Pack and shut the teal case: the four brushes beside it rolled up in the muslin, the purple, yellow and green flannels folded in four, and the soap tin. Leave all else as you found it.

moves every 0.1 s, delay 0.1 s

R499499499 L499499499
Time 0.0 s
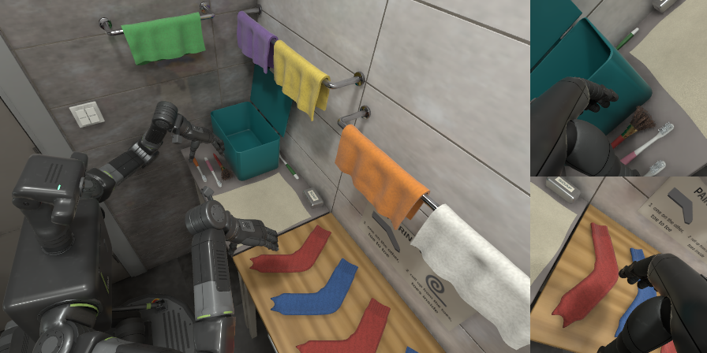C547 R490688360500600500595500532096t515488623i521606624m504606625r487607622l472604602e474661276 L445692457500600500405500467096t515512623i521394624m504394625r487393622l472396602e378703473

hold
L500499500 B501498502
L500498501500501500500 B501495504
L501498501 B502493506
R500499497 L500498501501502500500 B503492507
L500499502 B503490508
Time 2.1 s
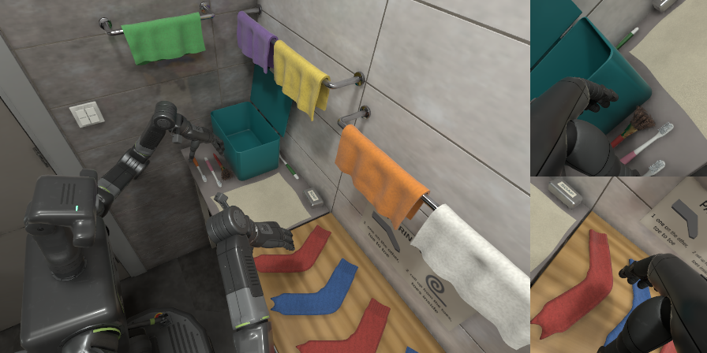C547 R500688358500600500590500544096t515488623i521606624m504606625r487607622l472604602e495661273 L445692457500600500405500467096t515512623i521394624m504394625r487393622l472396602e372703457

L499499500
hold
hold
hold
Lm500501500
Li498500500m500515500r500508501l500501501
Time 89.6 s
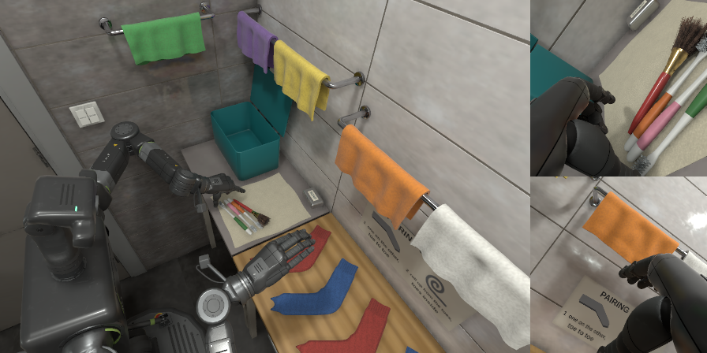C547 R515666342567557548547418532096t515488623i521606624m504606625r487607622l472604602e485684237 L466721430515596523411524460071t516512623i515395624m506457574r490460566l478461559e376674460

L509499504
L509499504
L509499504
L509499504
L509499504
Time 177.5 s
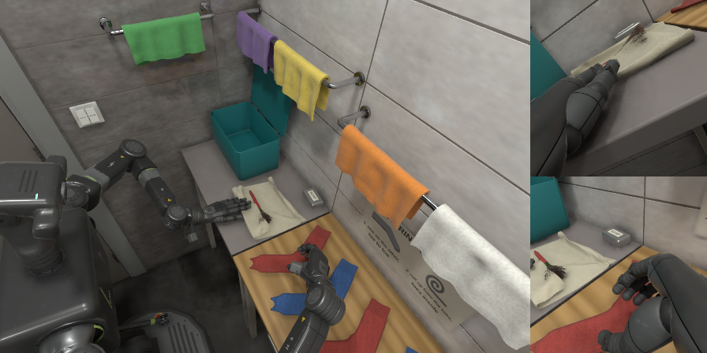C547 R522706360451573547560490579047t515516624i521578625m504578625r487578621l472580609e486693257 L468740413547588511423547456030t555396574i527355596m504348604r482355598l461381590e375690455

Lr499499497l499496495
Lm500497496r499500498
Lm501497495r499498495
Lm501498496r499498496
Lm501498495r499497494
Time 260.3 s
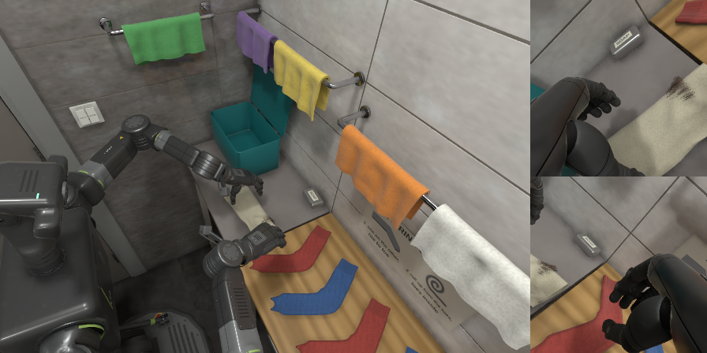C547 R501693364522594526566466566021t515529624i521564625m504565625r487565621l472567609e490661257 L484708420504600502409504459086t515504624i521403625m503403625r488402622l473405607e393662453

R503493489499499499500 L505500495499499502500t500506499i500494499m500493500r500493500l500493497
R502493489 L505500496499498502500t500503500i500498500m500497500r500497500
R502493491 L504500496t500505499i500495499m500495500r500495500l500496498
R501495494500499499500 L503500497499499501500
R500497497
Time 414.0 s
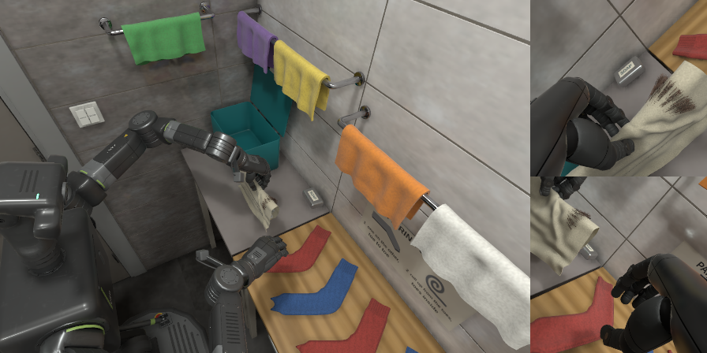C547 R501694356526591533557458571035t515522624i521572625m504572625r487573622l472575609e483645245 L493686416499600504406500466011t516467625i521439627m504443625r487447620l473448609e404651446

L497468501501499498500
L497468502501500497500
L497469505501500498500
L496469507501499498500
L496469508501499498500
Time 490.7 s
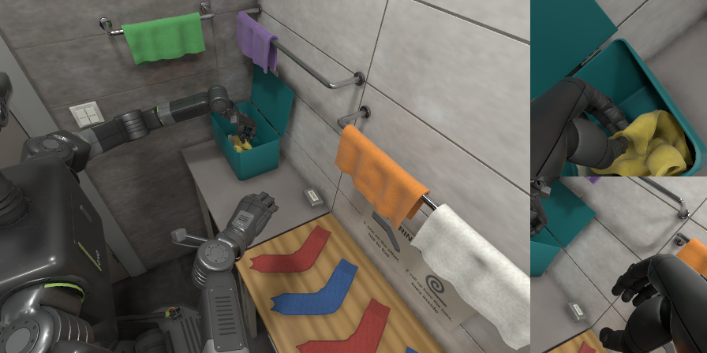C547 R493652360525582552536443574041t514519625i521575626m504575626r488576621l472578609e488618240 L481692478491599495411490456003t511461623i521444625m505442626r488449621l472447609e388655454

L502504501
L502504501
L502504501
L502504502
L502503501
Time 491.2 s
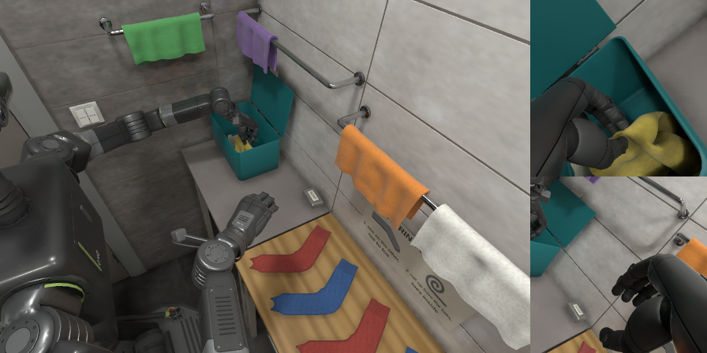C547 R493652360525582552536443574041t514519625i521575626m504575626r488576621l472578609e488618240 L482695479491599495411490456003t511461623i521444625m505442626r488449621l472447609e389656453

L502503501
L502504501
L502504502
L502504502
L502503502
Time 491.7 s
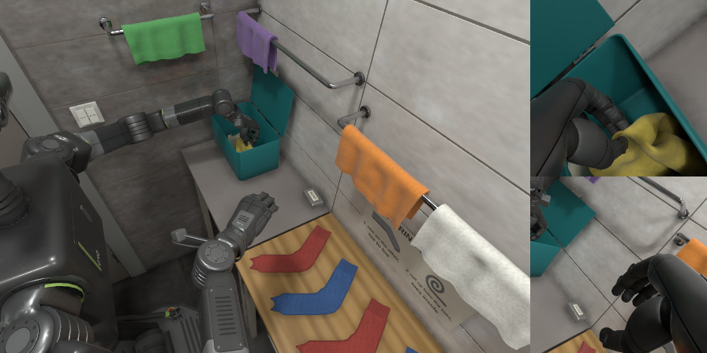C547 R493652360525582552536443574041t514519625i521575626m504575626r488576621l472578609e488618240 L484698481491599495411490456003t511461623i521444625m505442626r488449621l472447609e391657452

L502503501
L502503501501499499500
L503504501
L503504501
L503503502
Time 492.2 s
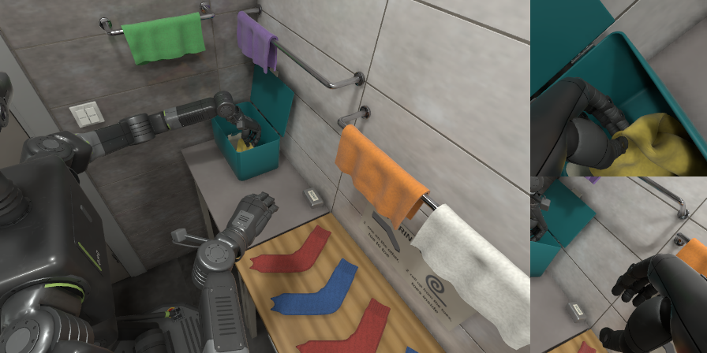C547 R493652360525582552536443574041t514519625i521575626m504575626r488576621l472578609e488618240 L485700482492600495411491455003t511461623i521444625m505442626r488449621l472447609e393657452

L502503502501500499500
L502503502
L502503501501500499500
L502503502501500499500
L502503502
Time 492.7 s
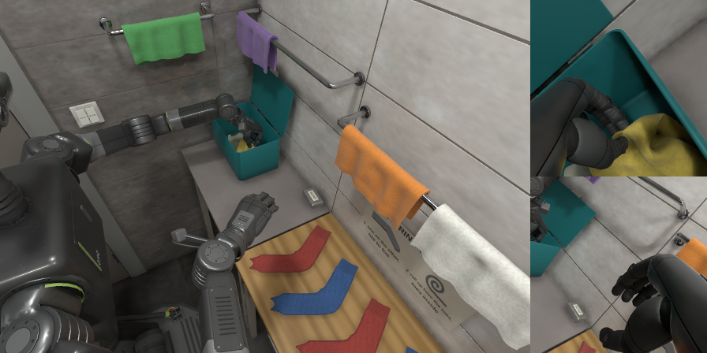C547 R493652360525582552536443574041t514519625i521575626m504575626r488576621l472578609e488618240 L487702483493600496411492455003t511461623i521444625m505442626r488449621l472447609e394658451

L503503502500500499500
L503503501500500498500
L502503501
L502504501501500499500
L503503502
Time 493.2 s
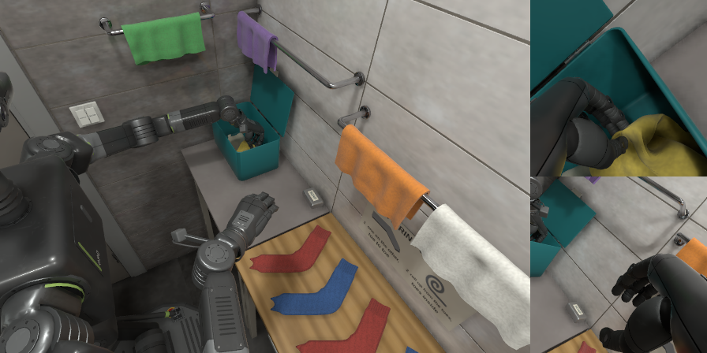C547 R493652360525582552536443574041t514519625i521575626m504575626r488576621l472578609e488618240 L488705484495600497411494455003t511461623i521444625m505442626r488449621l472447609e395659450

L503503502501500499500
L502503502
L502503502501500499500
L502503501501500499500
hold
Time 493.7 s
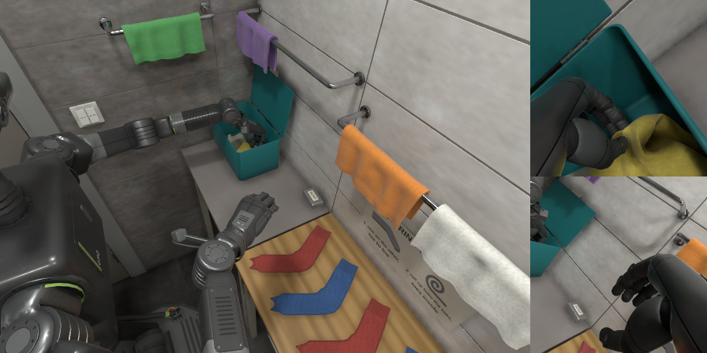C547 R493652360525582552536443574041t514519625i521575626m504575626r488576621l472578609e488618240 L490707486496600498411496455003t511461623i521444625m505442626r488449621l472447609e397660449

hold
L500498500
hold
hold
hold
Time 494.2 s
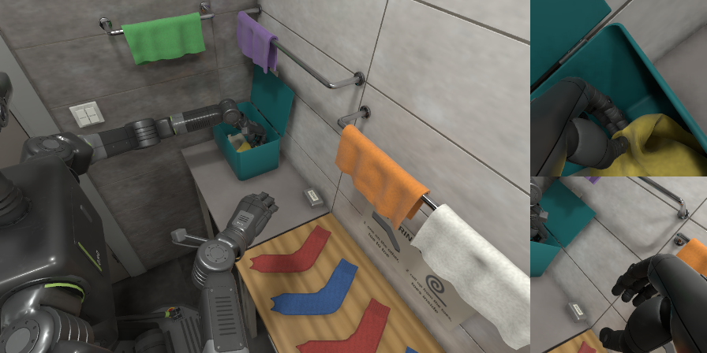C547 R493652360525582552536443574041t514519625i521575626m504575626r488576621l472578609e488618240 L491707486497600498411496455003t511461623i521444625m505442626r488449621l472447609e397660449

hold
hold
L500498498
hold
hold
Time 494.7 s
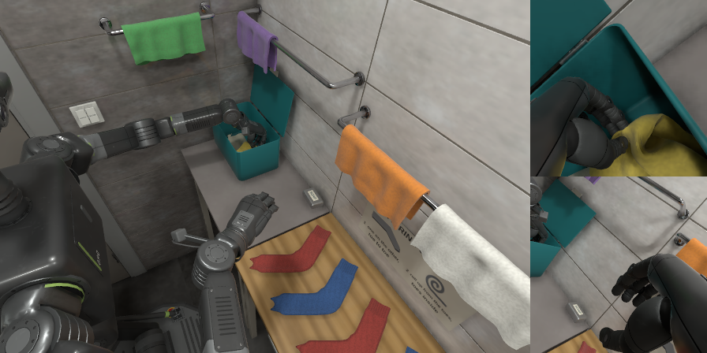C547 R493652360525582552536443574041t514519625i521575626m504575626r488576621l472578609e488618240 L491707486497600498411496455003t511461623i521444625m505442626r488449621l472447609e397660449

hold
hold
hold
hold
hold
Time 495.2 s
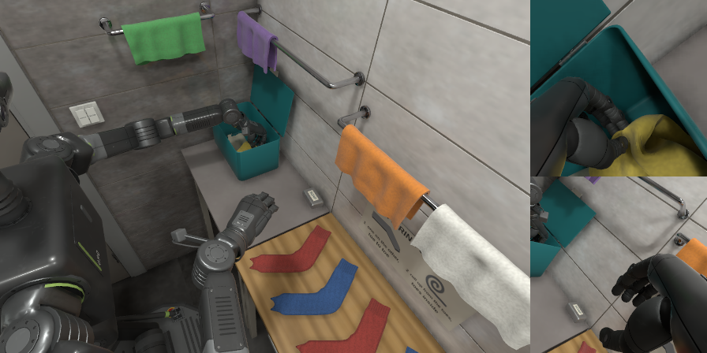C547 R493652360525582552536443574041t514519625i521575626m504575626r488576621l472578609e488618240 L491707486497600498411496455003t511461623i521444625m505442626r488449621l472447609e397660449

hold
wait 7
L500501500500500499500
L500503500501500498500
L500505500501500497500
L500504501501500497500
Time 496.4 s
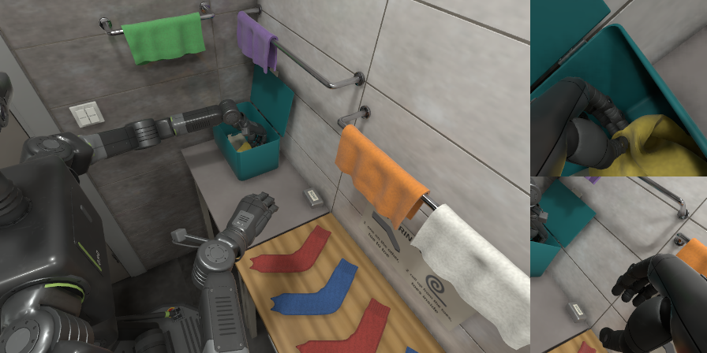C547 R493652360525582552536443574041t514519625i521575626m504575626r488576621l472578609e488618240 L491708486498600499411498455003t511461623i521444625m505442626r488449621l472447609e396661449

hold
hold
L500499499
hold
hold
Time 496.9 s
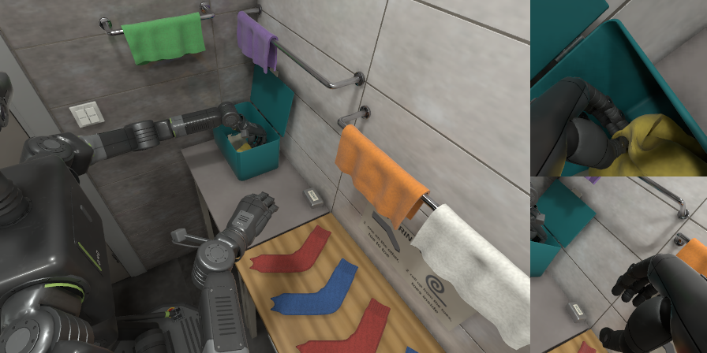C547 R493652360525582552536443574041t514519625i521575626m504575626r488576621l472578609e488618240 L491709486500600499411500455003t511461623i521444625m505442626r488449621l472447609e396661449

hold
hold
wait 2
Lt506487496i500508498m500506498
Lt506490497i500506498
Lt505491497m500505498
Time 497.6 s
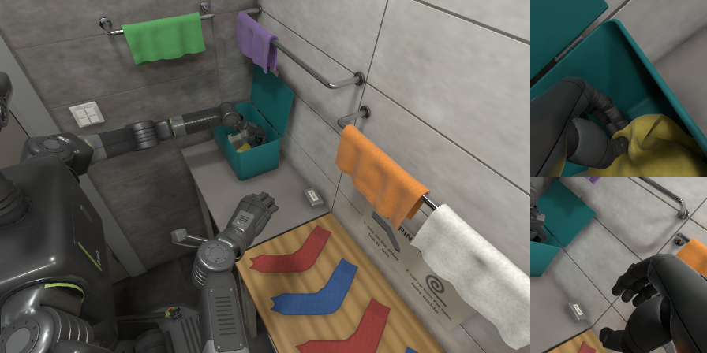C547 R493652360525582552536443574041t514519625i521575626m504575626r488576621l472578609e488618240 L491709486500600499411500455003t511461623i521444625m504442626r488449621l472447609e396661449

Lt505496499i500503499m500503499r500497500l500497500
Lt504503501i500497500m500498499r500491500l500495500
L499498499t504507501i500495500m500496499r500489500l500492500
Lt503506501r500492500l499492500
L500498499501501500500t502508500i499494500m500495500r500494500l500491500
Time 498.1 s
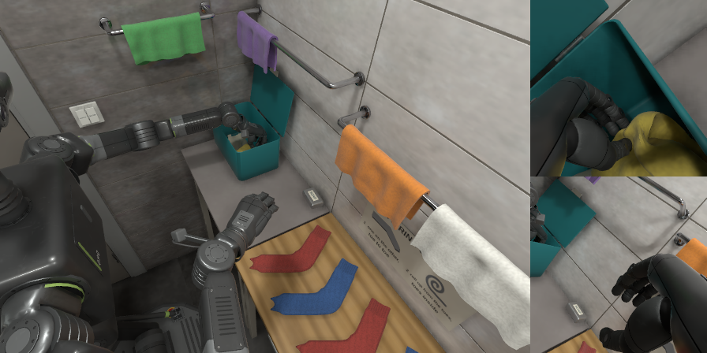C547 R493652360525582552536443574041t514519625i521575626m504575626r488576621l472578609e488618240 L491709486500600499411500455013t515467625i521439625m504439625r488439621l472439609e396661449

Lt501504500i500497500m500497500
L500497499t500505500i500495500m500495500r500495500l501494500
L499495499500500501500i500497500
L499490500i500497500m500497500r500497500l500497500
L500485500499500501500t500502500
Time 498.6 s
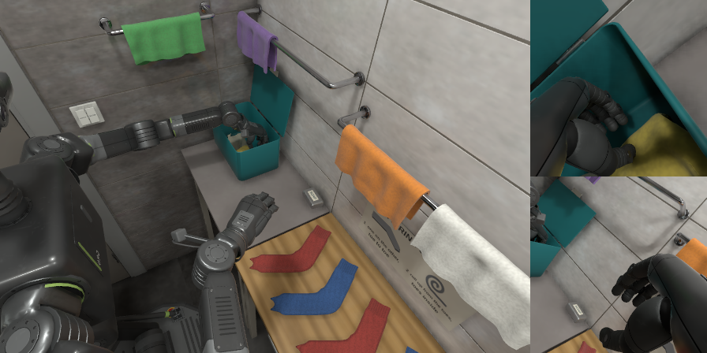C547 R493652360525582552536443574041t514519625i521575626m504575626r488576621l472578609e488618240 L492708486499600500410500456025t515473625i521433625m504433625r488433621l473431609e396660449

L500481501499500502500
L498478501499500502500e504488505
L495476501499500503500e501486506
L489474503498500505500
L484472504497500506500
